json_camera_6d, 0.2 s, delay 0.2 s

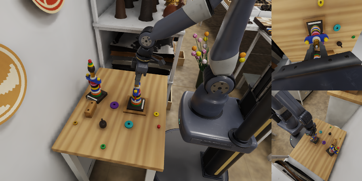R 7 -49 773, -19 71 67, -2 68 -73, 20. Base. Camera 677, 2 -73 -68
{"arm": {"position": [0.007, -0.049, 0.773], "rotation": [0.981, 0.153, 0.120, -0.017, 0.683, -0.730], "gripper": 0.020}, "base": [0.000, 0.000, 0.000]}

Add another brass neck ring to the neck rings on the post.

{"arm": {"position": [0.007, -0.045, 0.777], "rotation": [0.980, 0.156, 0.121, -0.017, 0.678, -0.735], "gripper": 0.035}, "base": [0.000, 0.000, 0.000]}
